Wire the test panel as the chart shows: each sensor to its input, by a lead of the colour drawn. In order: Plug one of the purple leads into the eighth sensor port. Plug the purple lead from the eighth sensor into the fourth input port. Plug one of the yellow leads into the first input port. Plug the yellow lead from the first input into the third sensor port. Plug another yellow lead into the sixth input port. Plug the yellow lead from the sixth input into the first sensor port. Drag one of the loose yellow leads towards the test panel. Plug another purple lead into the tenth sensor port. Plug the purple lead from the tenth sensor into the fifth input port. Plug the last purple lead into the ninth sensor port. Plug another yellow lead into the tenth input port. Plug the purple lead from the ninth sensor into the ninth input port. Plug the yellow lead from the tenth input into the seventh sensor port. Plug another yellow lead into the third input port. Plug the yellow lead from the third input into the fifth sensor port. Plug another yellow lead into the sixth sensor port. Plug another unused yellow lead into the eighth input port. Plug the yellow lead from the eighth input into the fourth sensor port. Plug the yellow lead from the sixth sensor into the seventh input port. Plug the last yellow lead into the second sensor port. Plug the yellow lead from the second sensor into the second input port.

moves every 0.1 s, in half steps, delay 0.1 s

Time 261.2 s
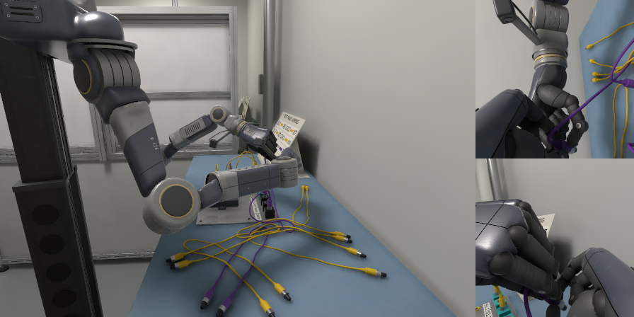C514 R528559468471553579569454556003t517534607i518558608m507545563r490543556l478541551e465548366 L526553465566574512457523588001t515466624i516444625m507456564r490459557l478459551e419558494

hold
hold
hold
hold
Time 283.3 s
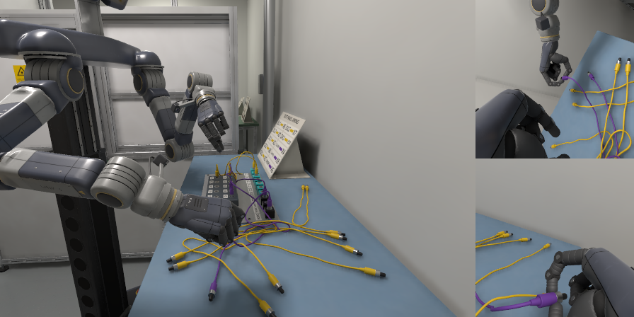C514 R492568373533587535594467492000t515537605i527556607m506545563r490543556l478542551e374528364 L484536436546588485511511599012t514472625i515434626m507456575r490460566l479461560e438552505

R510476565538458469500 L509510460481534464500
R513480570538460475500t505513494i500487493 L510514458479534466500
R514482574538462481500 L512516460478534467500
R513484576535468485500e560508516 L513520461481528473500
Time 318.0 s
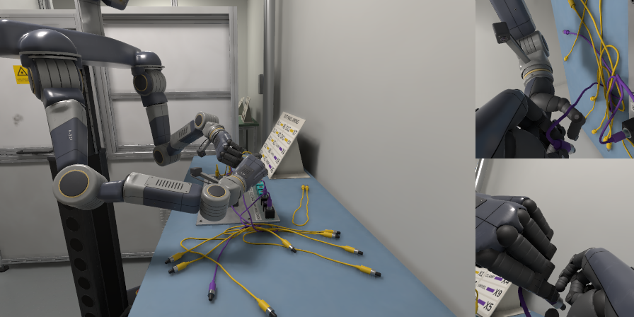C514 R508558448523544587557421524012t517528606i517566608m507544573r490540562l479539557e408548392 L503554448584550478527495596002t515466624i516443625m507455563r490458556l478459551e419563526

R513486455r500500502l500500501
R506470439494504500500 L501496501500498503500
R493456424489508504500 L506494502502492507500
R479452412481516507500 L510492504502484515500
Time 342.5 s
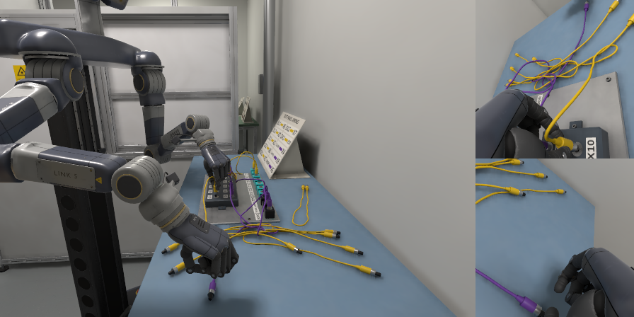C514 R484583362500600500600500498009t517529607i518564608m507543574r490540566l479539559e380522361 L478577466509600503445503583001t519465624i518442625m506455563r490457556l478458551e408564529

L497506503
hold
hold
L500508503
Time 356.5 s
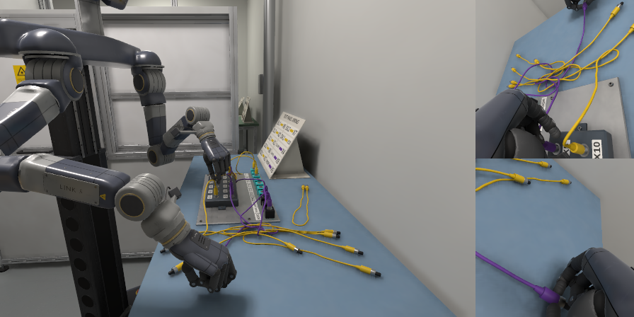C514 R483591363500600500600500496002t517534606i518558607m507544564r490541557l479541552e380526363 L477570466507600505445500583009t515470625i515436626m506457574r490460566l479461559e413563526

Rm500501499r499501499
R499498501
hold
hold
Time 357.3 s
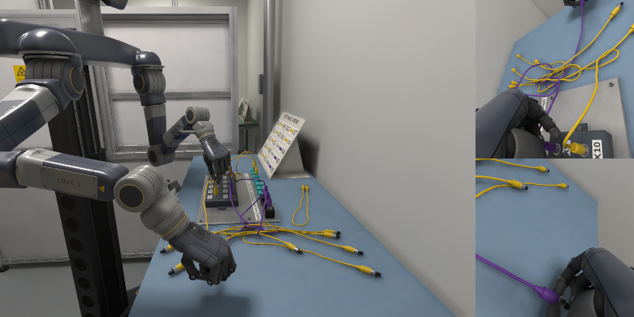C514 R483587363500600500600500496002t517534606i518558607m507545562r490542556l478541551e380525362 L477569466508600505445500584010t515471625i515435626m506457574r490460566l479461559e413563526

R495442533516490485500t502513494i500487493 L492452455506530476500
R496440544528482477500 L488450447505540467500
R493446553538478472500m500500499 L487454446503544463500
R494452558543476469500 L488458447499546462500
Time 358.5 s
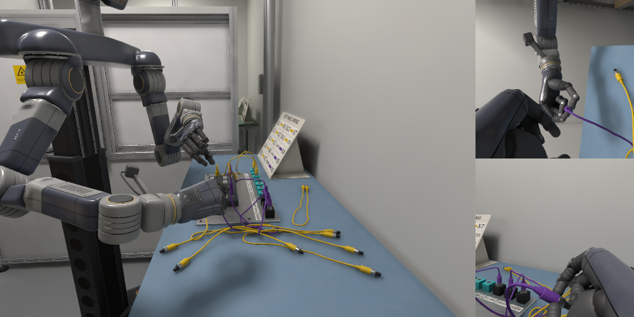C514 R483560400526558578583446513001t517535606i518558608m507545562r490543556l478541551e377546380 L475544429563565458541518589012t515473625i516434626m506457574r490460566l479461559e422562521

R499492558510496498500e500516521 L506506457489518488500
R498494541e498510514 L504512469494510495500
R497496527e498506509 L502512483
R498498514e500502503 L501508493
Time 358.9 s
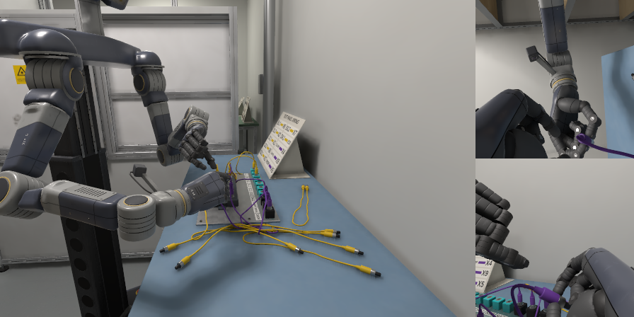C514 R484559412524549584581442511001t517535606i518558608m507545562r490543556l478541551e378550384 L477545419562555444556520581012t515473625i516434626m506457574r490460566l479461559e424561520

hold
hold
hold
hold
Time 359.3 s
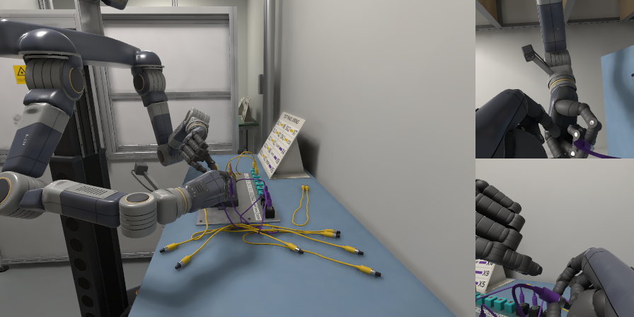C514 R484559414524549584581443511001t517535606i518558608m507545562r490543556l478541551e377550385 L477546418561555443556521580012t515473625i516434626m506457574r490460566l479461559e425561520

hold
hold
hold
hold
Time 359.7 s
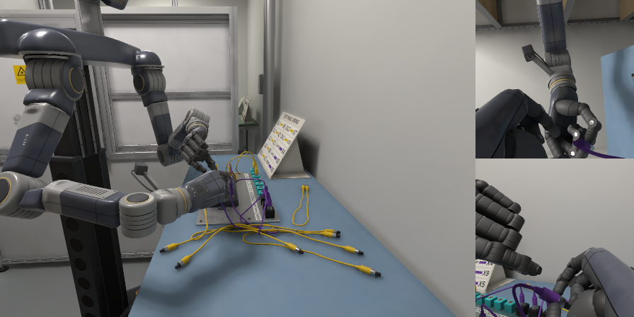C514 R484559414524549584581443511001t517535606i518558608m507545562r490543556l478541551e377550385 L477546418561555443556521580012t515473625i516434626m506457574r490460566l479461559e425561520

hold
L500508500497500495500
L501518499494500492500
L504524496
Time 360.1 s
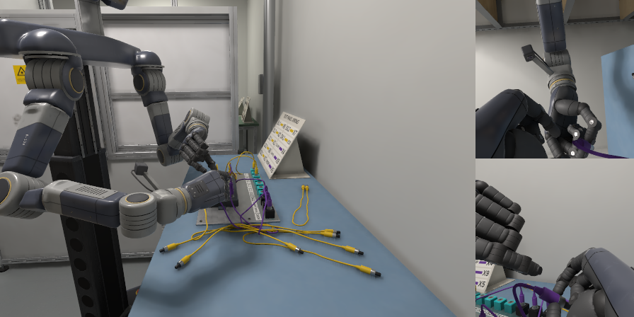C514 R484559414524549584581443511001t517535606i518558608m507545562r490543556l478541551e377550385 L477547417562553443556520580012t515473625i516434626m506457574r490460566l479461559e424561520

L507524493
L508522491
L507518493
L502512494
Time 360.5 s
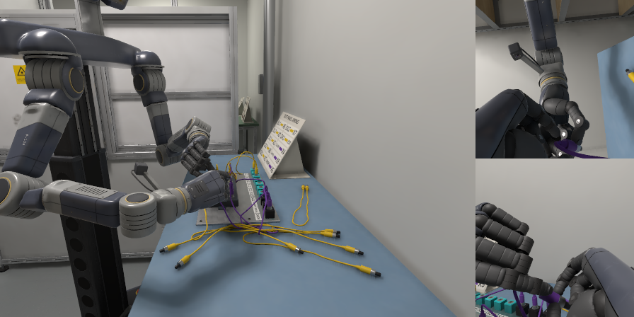C514 R484558414524549584581443511001t517535606i518558608m507545562r490543556l478541551e377550385 L478552416563551442557521580012t515473625i516434626m506457574r490460566l479461559e423562521

L500506497
hold
hold
hold
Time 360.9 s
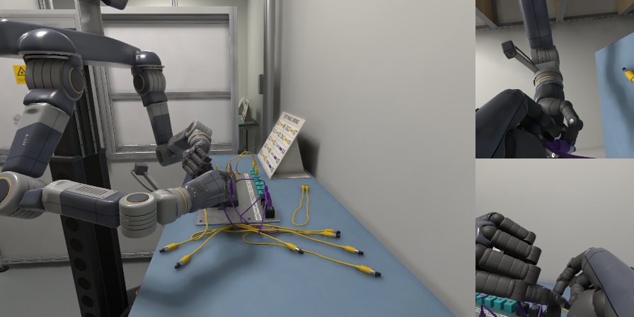C514 R484559414524549584581443511001t517535606i518558608m507545562r490543556l478541551e377550385 L479554414563551442557521580012t515473625i516434626m506457574r490460566l479461559e423561521

hold
hold
hold
hold
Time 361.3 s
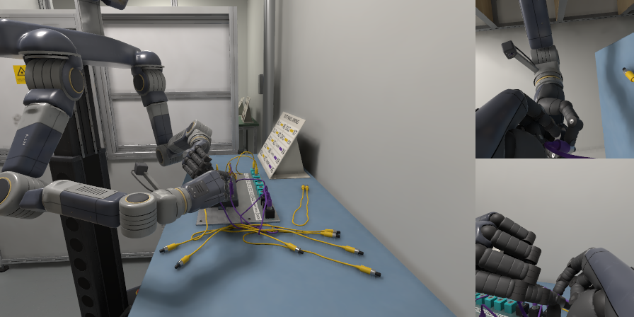C514 R484559414524549584581443511001t517535606i518558608m507545562r490543556l478541551e377550385 L479554414563551442557521580012t515473625i516434626m506457574r490460566l479461559e423561521

hold
hold
L499498504t500493500i500505500
hold
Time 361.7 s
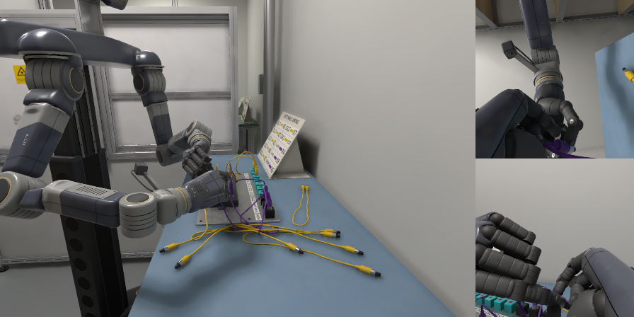C514 R484559414524549584581443511001t517535606i518558608m507545562r490543556l478541551e377550385 L479554414563551442557521580012t515472625i516434626m506457574r490460566l479461559e423561521

L500498503499502501500t500493500i500506500
Lt500494500i500506500
L500498503500500500500t500499500i501506500
Lt500492498i501508498
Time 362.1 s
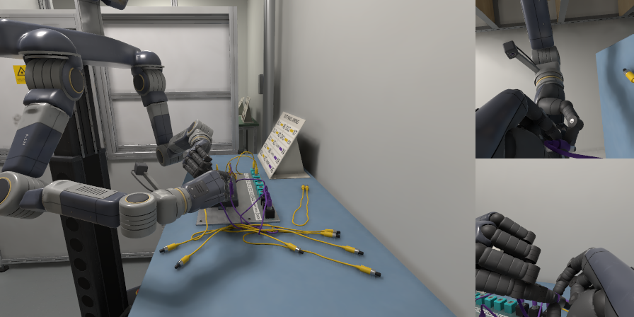C514 R484559413524549584581443511001t517535606i518558608m507545562r490543556l478541551e377550385 L480554414562552441557521579003t515466625i515440626m506457574r490460566l479461559e423561521

L499498501t502481493i503518493m500500498r500500497l500500498
Lt503472489i505526488m500500497
Lt503471488i505527488m500500497r500500497l501500497
Lm500500497r500500497
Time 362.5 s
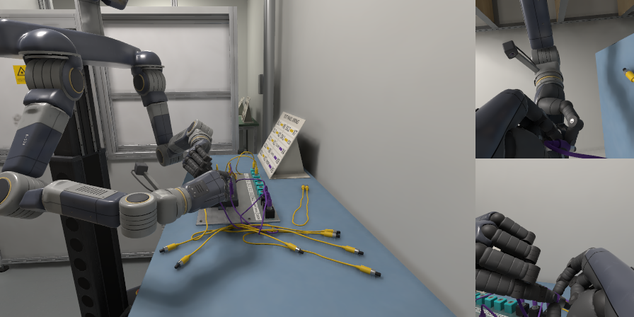C514 R484559414524549584581443511001t517535606i518558608m507545562r490543556l478541551e377550385 L480554414562552441557521579000t515465625i516442626m506457572r490460563l478461557e423561521

Lm500500497l501499498
Rt504513494i503486491 Lm500500497r500500497l500500498
Rt502508497i502491495
Rt500501499i500498499 Lm500500497r500500497l500500498
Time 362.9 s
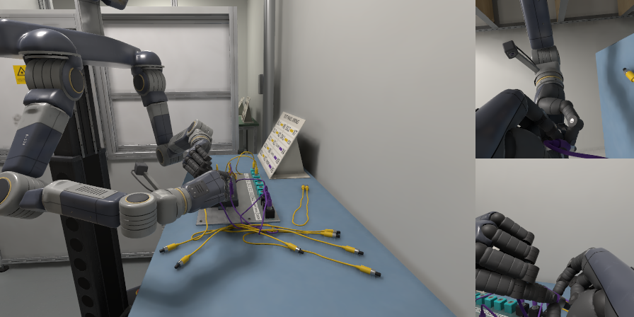C514 R484559414524549584581443511001t518535606i518558608m507545562r490543556l478541551e377550385 L480554414562552441557521579000t515464625i516442626m507457568r490460560l479460554e423561521

Rt500499500i500501500
Rt500498500i500502500 Lm500500497r499499498l500499498
Rt500496501i500503500
Rt500494501i499506500m500499502r500499501l500499501 Lm500499498r500499499
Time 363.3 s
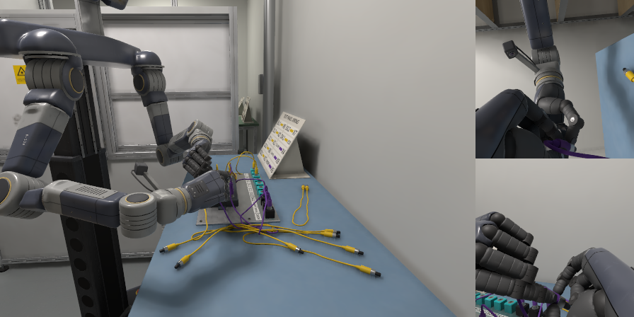C514 R484559414524549584581443511004t517533606i518560608m507545562r490543556l478541551e377550385 L480554414563552441557521579000t515464625i516442626m507456565r490459558l479460553e423561521

Rm500499506r500498504l500499504 Lm500499498r500499499l500499499
Rt500498499r500499503l500499503
Rt500500499m499500506r500499506l501499505
Rm499500506r500499505l501499504 Lr500499499
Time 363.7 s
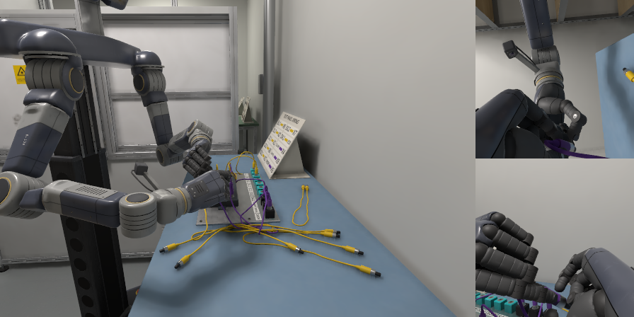C514 R484559414524549584581443511012t517528607i517566608m507544568r490541560l478540554e377550385 L480554414563552441557521579001t515464625i516442626m507455563r490458557l478458551e423561521

R499498499r500499505l501499504
R499498489r500500502
R504496474t500501500i500498499m500500502r500500502
R509496454t501504499i501496498m501500500r500500499l500500499
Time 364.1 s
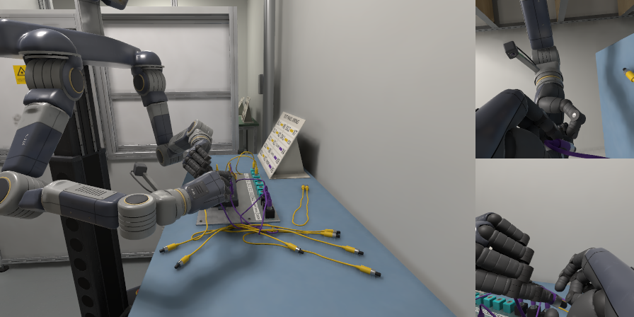C514 R484558411524549584581443511012t517528606i517566608m506544573r490540565l479539559e378550385 L480554414563552441557521579001t515464625i516442626m507455563r490458556l478458551e423561521

R522498445493498499500t500501500i500499500m500500501r500500501l500500501 L498498506
R544502453473494500500l500500501e556452448 L497496519501496501500
R563504471453492501500e570436442 L496494534505490507500
R570506484442490499500e573432450 L496494550512480513500
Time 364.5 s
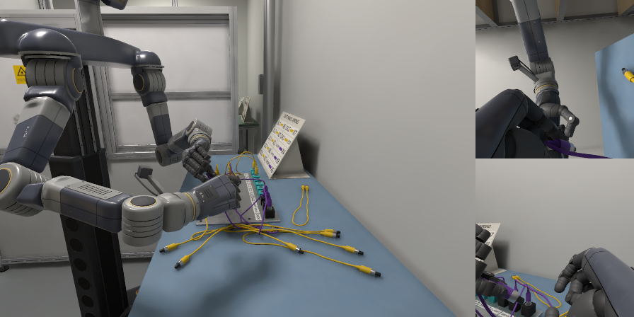C514 R491559400521560577581445521010t517530606i518565608m506544574r490540566l479539560e386543377 L479554417563553443555521581001t515464625i516442626m507455563r490458556l478458551e422562522

R571508496436490497500e573432463 L494496564517468520500
R568512502433490494500e571436474 L492496573517460529500
R565514504432490493500 L493498577518454534500
R564518506433490489500 L495502578518452537500
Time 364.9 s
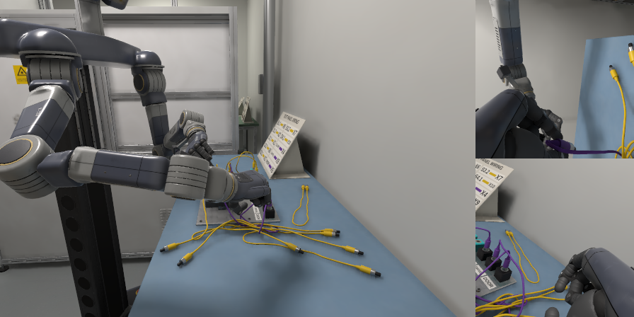C514 R507563397518589542576461551010t517529606i518565608m506544574r490540566l479539560e402528368 L478554432563570467529518594001t515464625i516442626m507455563r490458556l478458551e418563524

R563524507434488484500 L498504578514452539500
R563530510435490483500e556462509 L499508579511452539500
R560532510439490481500e553468515 L498512581508452539500
R557536511445490481500e550480522 L498516581502454540500
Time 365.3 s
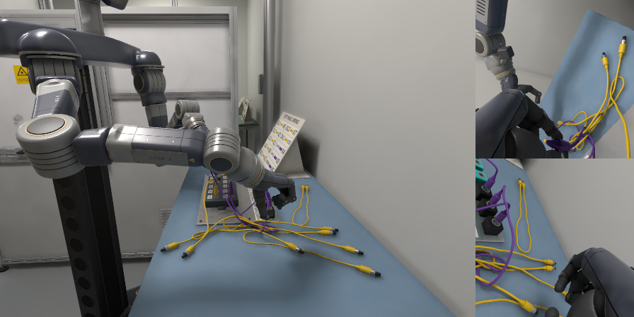C514 R522569397526596497568484571010t517529606i518565608m506544574r490540566l479539560e415519369 L478556450547588495489512599001t515464625i516442626m507455563r490458556l478458551e417563524

R552542511452492482500 L499520579500456540500
R543546509467494486500 L499526579498460536500
R530546505481496491500 L499534574498464530500
R514538502 L498542565496472523500
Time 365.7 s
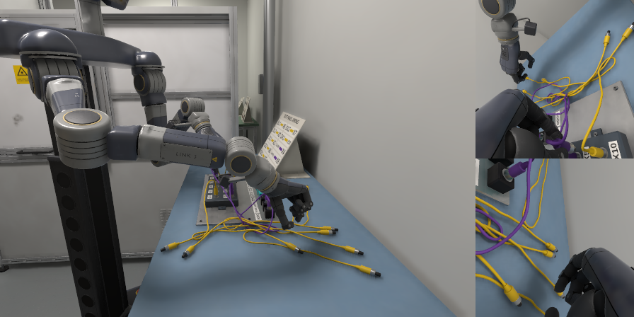C514 R533577397537588472563499578010t517529606i518565608m506544574r490540566l479539560e425516375 L477561465523597504459506591000t515464625i516442626m507455563r490458556l478458551e415563526

R504524501 L498546554497482516500
R499510501 L497544537499490507500
L497538521
L498530509500500500500
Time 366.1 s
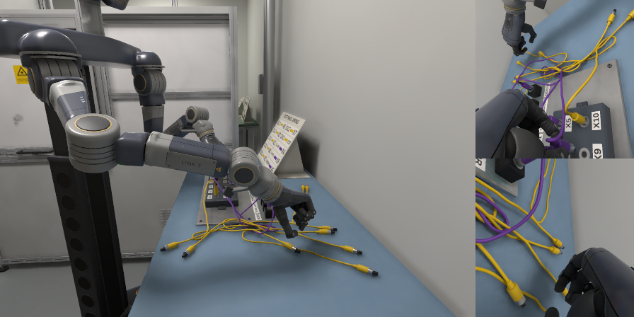C514 R535583397539587469562500578010t517529606i518565608m506544574r490540566l479539560e427520378 L476571477510599504445502583000t515464625i516442626m507455563r490458556l478458551e406564531

L499520504
hold
hold
hold
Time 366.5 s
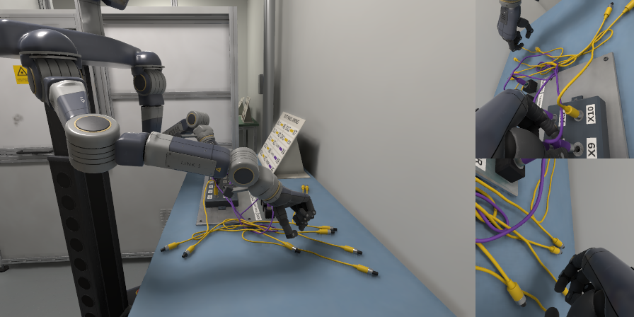C514 R535583397539587469562500578010t517529606i518565608m506544574r490540566l479539560e427520378 L476575478510599504445502583000t515464625i516442626m507455563r490458556l478458551e402564532

hold
hold
L499498499
hold
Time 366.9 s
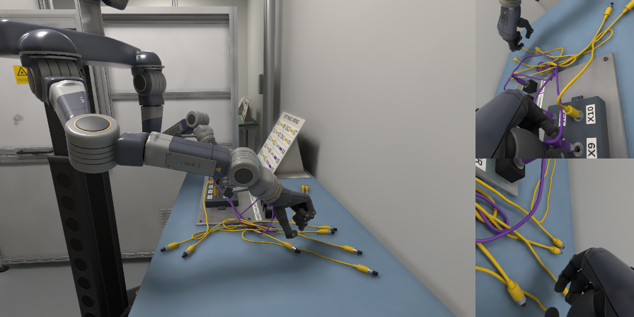C514 R535583397539587469562500578010t517529606i518565608m506544574r490540566l479539560e427520378 L476575478510599504445502583000t515464625i516442626m507455563r490458556l478458551e402564532

hold
hold
hold
hold
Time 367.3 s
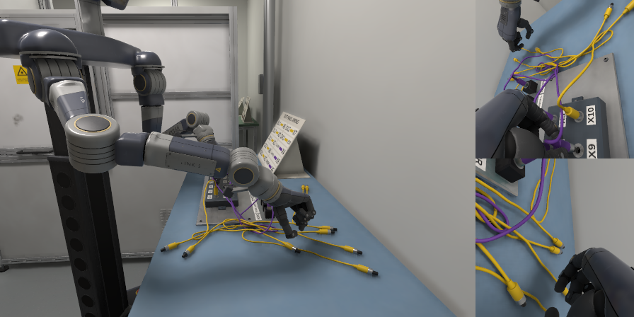C514 R535583397539587469562500578010t517529606i518565608m506544574r490540566l479539560e427520378 L476575478510599504445502583000t515464625i516442626m507455563r490458556l478458551e402564532

hold
hold
hold
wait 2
L496504502496500499500
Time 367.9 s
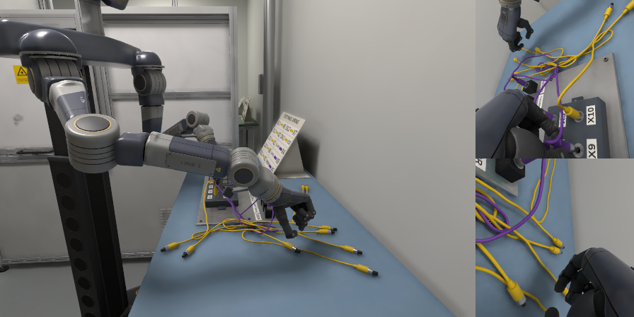C514 R535583397539587469562500578010t517529606i518565608m506544574r490540566l479539560e427520378 L476575478510599504445502583000t515464625i516442626m507455563r490458556l478458551e402564532

L495508503
L497506503496500499500
L499504501499500499500
L499508501
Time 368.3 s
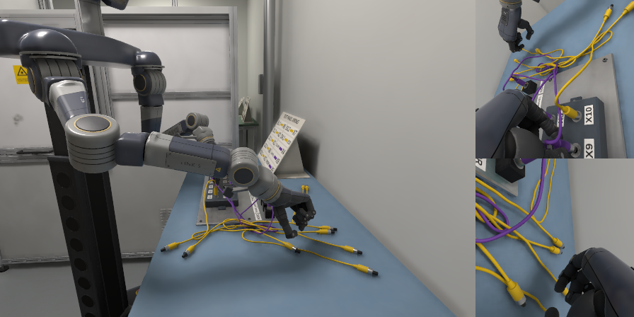C514 R535583397539587469562500578010t517529606i518565608m506544574r490540566l479539560e427520378 L476576478510599502445504583000t515464625i516442626m507455563r490458556l478458551e400564533

L499510501
hold
hold
hold
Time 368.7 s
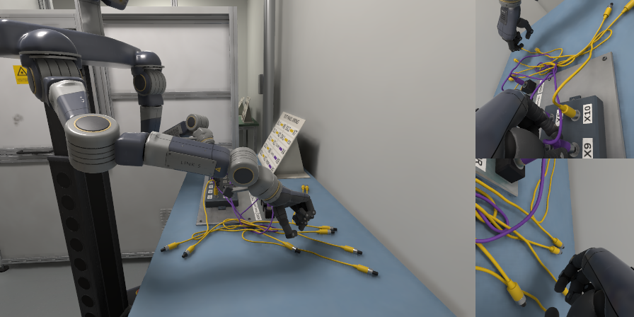C514 R535583397539587469562500578010t517529606i518565608m506544574r490540566l479539560e427520378 L476578478511599502445504583000t514464625i516442626m507455563r490458556l478458551e399564534

hold
L499506501
L496510502
L496514502
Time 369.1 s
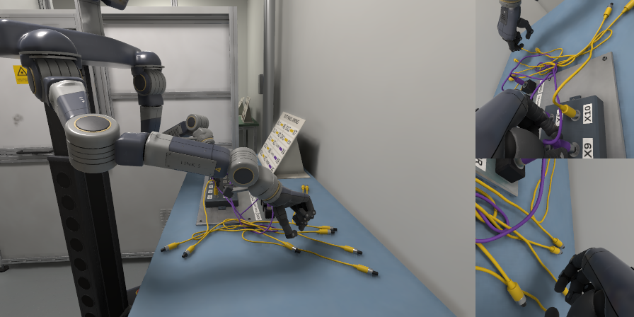C514 R535583397539587469562500578010t517529606i518565608m506544574r490540566l479539560e427520378 L476578478511599502445504583000t514464625i516442626m507455563r490458556l478458551e399564534

L497518503
L497520503
L497522503
L497524503
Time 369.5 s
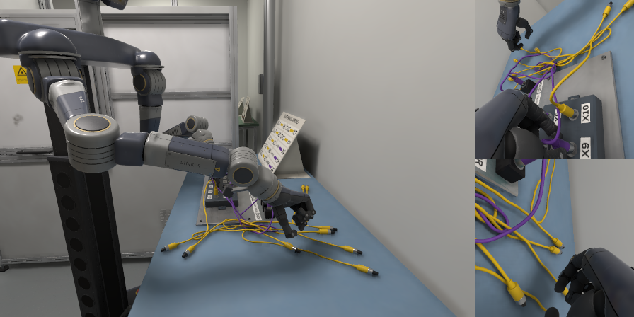C514 R535583397539587469562500578010t517529606i518565608m506544574r490540566l479539560e427520378 L476579478511599501445505583000t513463624i516441626m507455563r490458556l478458551e398563534

L499520504
L499520504
hold
hold
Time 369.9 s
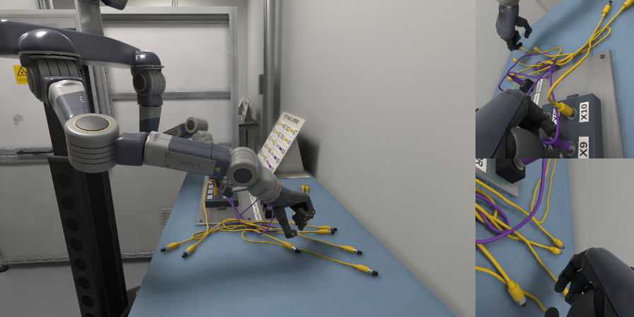C514 R535583397539587469562500578010t517529606i518565608m506544574r490540566l479539560e427520378 L476580478512599501445506583000t513463624i516441626m507455563r490458556l478458551e398563535

R493510505499508499500 L497512503t504476490i504525489
R486522507499512499500 L497506503t503482494i503518493
R488532505500508500500 L497506503t501494498i501506498
R495538503e501514511 L497504503t500501500i500499500
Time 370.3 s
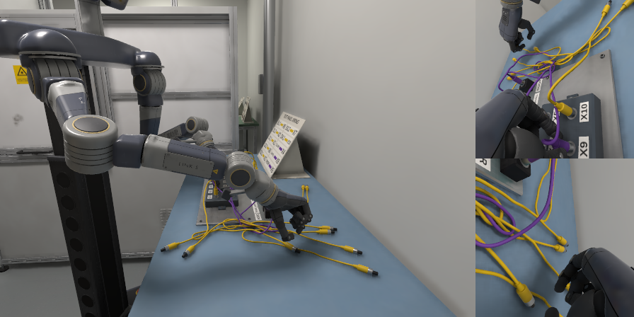C514 R533586398537587467566500575010t517529606i518565608m506544574r490540566l479539560e426520378 L476580478511599502445505583000t513464625i517441626m507455563r490458556l478458551e398563535

R497538503e504516517 L497500503t500502500i499498500
R499530501e502516515 L499494501t500503500i499498500
R497522500e502512513 L499480501t500504500i499497500
R497514503 L497468503t501505500i499496499m500501505r500500503l501502502
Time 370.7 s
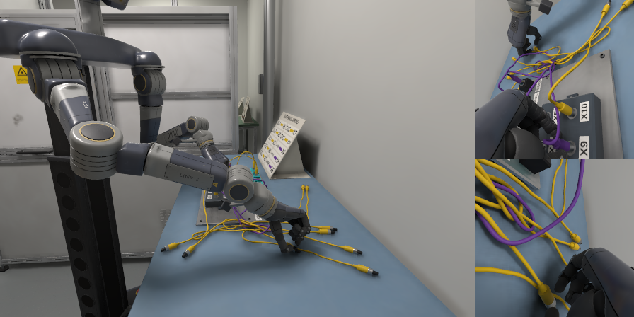C514 R533594398537587467567500574010t517529606i518565608m506544574r490540566l479539560e426524380 L476580478510599502445504583004t513466625i516438626m507455563r490458556l478458551e398563534

R497506503 L499464501i499498499m500501504r500501504l501502505
L499464501m500501508r500502507l500501504
L497470500t501501500r500500504l500501503
L497480500t501500500m499499504r500500503l500500502
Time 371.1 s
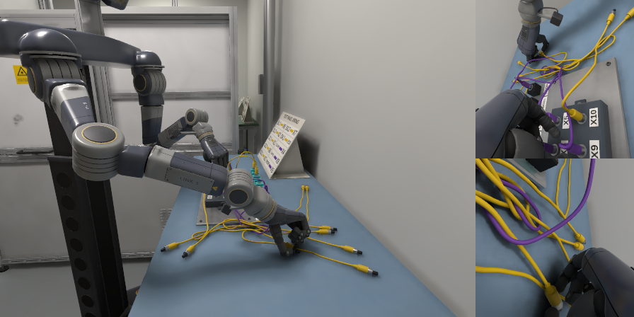C514 R533596398537587467567500574010t517529606i518565608m506544574r490540566l479539560e427525381 L476571478511599502445504583010t514471625i515435626m507457570r490459562l478460555e402564532

Lm499500502r500500502
Lm500500502l500500502
Lm500500502r500500502
Rt500505500i500495500 Lr500500502l500500502
Lr500501501
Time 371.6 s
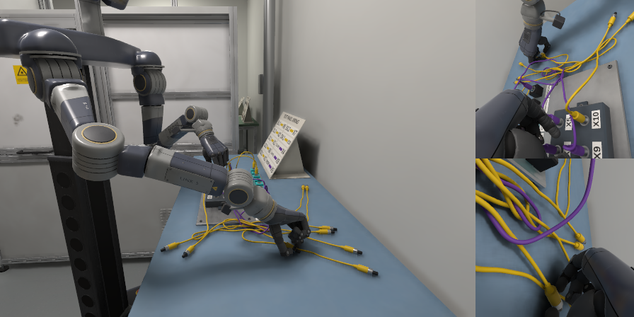C514 R533596398537587467567500574010t517529606i518565608m506544574r490540566l479539560e427525381 L476570478511599502445504583010t515471625i515435626m506457573r490459565l478461558e404564532

Ri501495500 Lr500501501l501500501
Ri501494500 Lm500500501
Rt501497500
Rt500499499i500497498
